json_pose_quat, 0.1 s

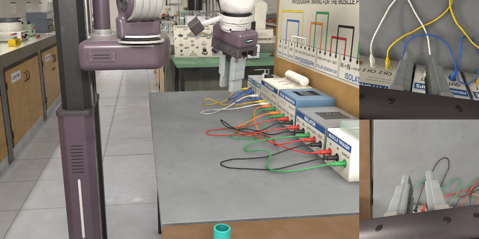R 253 -475 1047, -1 20 -98, -41 89 18, 24. L 466 351 907, 10 -7 -99, 4 100 -6, 24. Base. Camera 63 -1337 1217, 9 96 -28, 100 -9 -1
{"right": {"position": [0.253, -0.475, 1.047], "rotation": [0.016, -0.209, 0.973, 0.098], "gripper": 0.024}, "left": {"position": [0.466, 0.351, 0.907], "rotation": [0.053, 0.020, 0.998, -0.033], "gripper": 0.024}, "base": [0.000, 0.000, 0.000]}

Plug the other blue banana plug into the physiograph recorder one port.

{"right": {"rotation": [0.016, -0.209, 0.973, 0.097]}, "left": {"position": [0.410, 0.382, 0.935], "rotation": [0.042, 0.067, 0.996, -0.049], "gripper": 0.056}}
